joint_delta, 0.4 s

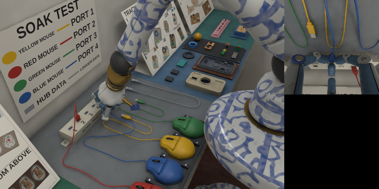R joints -15 44 1 112 -62 9 17, 562 112 50, 37 -2 -93, 48 86 17, 13, tips 0 -16 132, 13 10 132, -10 6 130. Torso joints 586. Base. Camera 131 616 675, 37 -66 -65, -87 -49 0

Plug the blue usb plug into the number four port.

R309563247487519333579487t500503498i497496498m499500500 B500500500
